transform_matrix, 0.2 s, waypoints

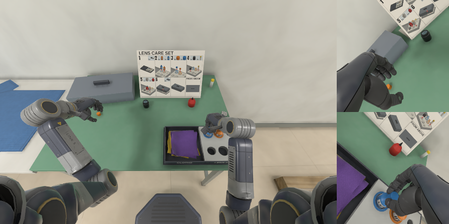R 451 -206 927, 4 -1 -100, 99 14 4, 11, tips 14 33 124, 20 55 125, 4 62 126, -13 53 121, -28 55 109. L 484 339 1003, 14 -2 -99, -98 17 -14, 40, tips 15 -19 124, 21 -74 125, 4 -74 125, -12 -75 122, -28 -77 109. Base. Head 0 52. Camera 108 0 1498, 62 0 -78, 0 -100 0
right matrix: -0.141 0.989 0.039 0.451 0.990 0.142 -0.014 -0.206 -0.019 0.036 -0.999 0.927; gripper: 0.011; thumb: 0.014 0.033 0.124; index: 0.020 0.055 0.125; middle: 0.004 0.062 0.126; ring: -0.013 0.053 0.121; little: -0.028 0.055 0.109
left matrix: -0.172 -0.976 0.137 0.484 -0.985 0.171 -0.022 0.339 -0.002 -0.138 -0.990 1.003; gripper: 0.040; thumb: 0.015 -0.019 0.124; index: 0.021 -0.074 0.125; middle: 0.004 -0.074 0.125; ring: -0.012 -0.075 0.122; little: -0.028 -0.077 0.109
base: 0.000 0.000 0.000
head: 0.000 0.900

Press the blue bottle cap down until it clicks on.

right matrix: -0.141 0.989 0.040 0.452 0.990 0.142 -0.014 -0.206 -0.019 0.037 -0.999 0.927; gripper: 0.000; thumb: 0.015 0.044 0.121; index: 0.020 0.054 0.124; middle: 0.004 0.052 0.122
left matrix: -0.172 -0.976 0.136 0.484 -0.985 0.171 -0.022 0.339 -0.001 -0.138 -0.990 1.003; gripper: 0.039; thumb: 0.015 -0.020 0.124; ring: -0.012 -0.076 0.122; little: -0.028 -0.078 0.109
head: 0.002 0.898
